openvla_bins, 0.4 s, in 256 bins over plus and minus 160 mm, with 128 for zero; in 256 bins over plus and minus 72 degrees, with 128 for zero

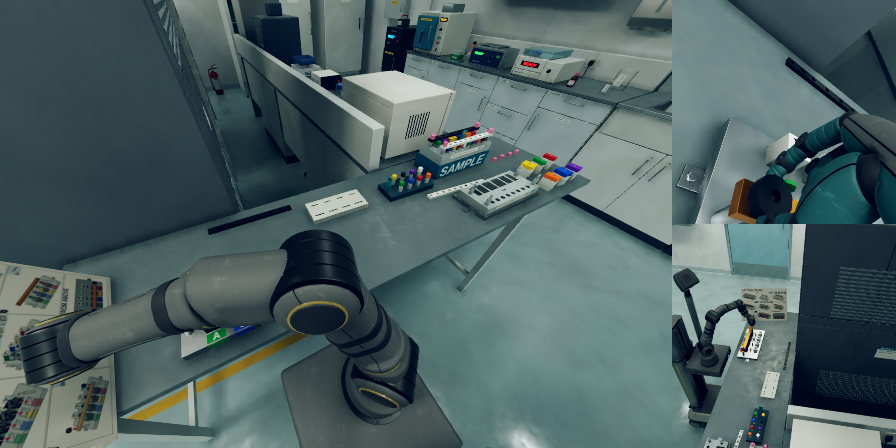R -346 202 474, -2 70 71, -9 -71 70, 11, tips 8 23 104, 18 55 105, 6 37 55. Base. Camera 584, 0 -70 -72

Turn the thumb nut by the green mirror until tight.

128 128 128 128 118 118 45 123 115 132 130 143 133 128 128 129 128 128 128
